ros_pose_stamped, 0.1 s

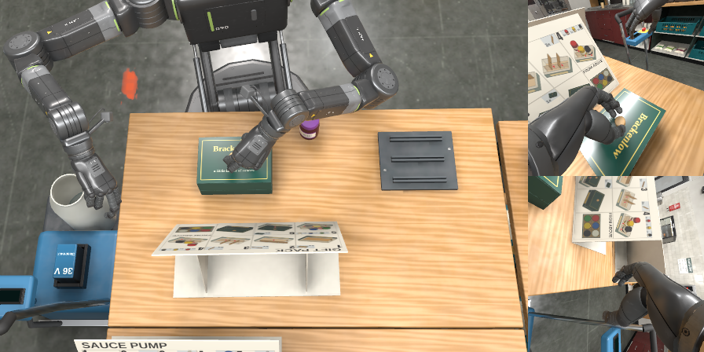R 563 -399 171, 33 -37 -87, 75 67 0, 60, tips 15 9 125, 24 84 125, 6 84 125, -10 41 66, -21 39 59. L 473 -62 120, -29 -35 -89, -77 64 0, 21, tips 15 -28 125, 24 -64 125, 6 -65 125, -10 -43 56, -22 -42 51. Base. Camera 1119 -21 1530, -38 1 -93, 16 99 -5
right_pose: {position: {x: 0.5627, y: -0.3995, z: 0.1706}, orientation: {x: 0.395, y: 0.883, z: -0.104, w: 0.231}}
right_gripper: {position: 0.0600}
right_thumb: {thumb_x: 0.0147, thumb_y: 0.0090, thumb_z: 0.1246}
right_index: {index_x: 0.0241, index_y: 0.0836, index_z: 0.1255}
right_middle: {middle_x: 0.0062, middle_y: 0.0843, middle_z: 0.1254}
right_ring: {ring_x: -0.0102, ring_y: 0.0406, ring_z: 0.0657}
right_little: {little_x: -0.0213, little_y: 0.0394, little_z: 0.0592}
left_pose: {position: {x: 0.4727, y: -0.0623, z: 0.1202}, orientation: {x: 0.412, y: -0.880, z: 0.100, w: 0.213}}
left_gripper: {position: 0.0214}
left_thumb: {thumb_x: 0.0150, thumb_y: -0.0284, thumb_z: 0.1246}
left_index: {index_x: 0.0243, index_y: -0.0644, index_z: 0.1252}
left_middle: {middle_x: 0.0064, middle_y: -0.0651, middle_z: 0.1254}
left_ring: {ring_x: -0.0101, ring_y: -0.0430, ring_z: 0.0560}
left_little: {little_x: -0.0220, little_y: -0.0418, little_z: 0.0509}
base: {forward: 0.0000, left: 0.0000, turn_left: 0.000}

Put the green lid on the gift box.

right_pose: {position: {x: 0.5624, y: -0.3998, z: 0.1707}, orientation: {x: 0.395, y: 0.883, z: -0.105, w: 0.231}}
right_gripper: {position: 0.0605}
right_thumb: {thumb_x: 0.0148, thumb_y: 0.0091, thumb_z: 0.1246}
right_index: {index_x: 0.0241, index_y: 0.0838, index_z: 0.1255}
right_middle: {middle_x: 0.0062, middle_y: 0.0845, middle_z: 0.1254}
right_ring: {ring_x: -0.0103, ring_y: 0.0405, ring_z: 0.0657}
right_little: {little_x: -0.0216, little_y: 0.0394, little_z: 0.0586}
left_pose: {position: {x: 0.4808, y: -0.0366, z: 0.1385}, orientation: {x: 0.399, y: -0.897, z: 0.084, w: 0.171}}
left_gripper: {position: 0.0440}
left_thumb: {thumb_x: 0.0150, thumb_y: -0.0154, thumb_z: 0.1246}
left_index: {index_x: 0.0243, index_y: -0.0784, index_z: 0.1252}
left_middle: {middle_x: 0.0064, middle_y: -0.0781, middle_z: 0.1254}
left_ring: {ring_x: -0.0101, ring_y: -0.0400, ring_z: 0.0600}
left_little: {little_x: -0.0210, little_y: -0.0398, little_z: 0.0539}
base: {forward: 0.0002, left: 0.0000, turn_left: 0.000}
